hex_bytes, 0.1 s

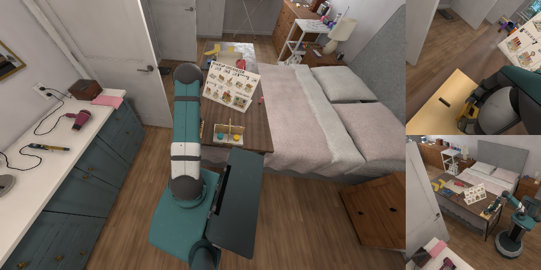R -62 801 642, -8 100 1, 13 0 99, 22, tips 15 28 124, 21 64 125, 4 65 125. Base. Head -70 55. Camera 1648, 0 82 57, 100 0 0

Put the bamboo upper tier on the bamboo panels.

80A80578A800800800EE5800800800800800800800800800800800800800800
